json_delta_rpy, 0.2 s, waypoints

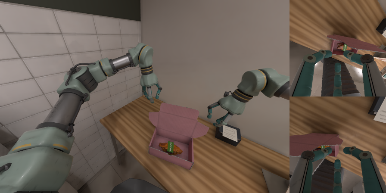R 579 -164 1062, 1 26 -97, -49 -84 -23, 35, tips 0 -26 146, 22 13 147, -22 12 146. L 555 167 1129, 4 -21 -98, 69 -70 18, 35, tips 0 26 147, 23 -13 146, -22 -13 146. Base. Camera 111 34 1427, 79 32 -53, 38 -93 0

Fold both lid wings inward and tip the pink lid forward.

{"right": {"position": {"x": -0.3, "y": -0.2, "z": 0.2}, "rotation": {"roll": -0.1, "pitch": -0.1, "yaw": -0.1}, "thumb": {"thumb_x": 0.0, "thumb_y": -0.2, "thumb_z": 0.7}, "index": {"index_x": 0.5, "index_y": 0.4, "index_z": 0.1}, "middle": {"middle_x": -0.2, "middle_y": 0.0, "middle_z": -0.1}}, "left": {"position": {"x": 14.5, "y": 27.8, "z": -44.1}, "rotation": {"roll": -1.3, "pitch": -1.8, "yaw": -10.0}, "thumb": {"thumb_x": 0.0, "thumb_y": 0.0, "thumb_z": 0.1}, "index": {"index_x": -0.1, "index_y": 0.1, "index_z": 0.0}, "middle": {"middle_x": -0.4, "middle_y": -0.1, "middle_z": 0.1}}, "base": {"forward": 0.0, "left": 0.1, "turn_left": 0.0}}
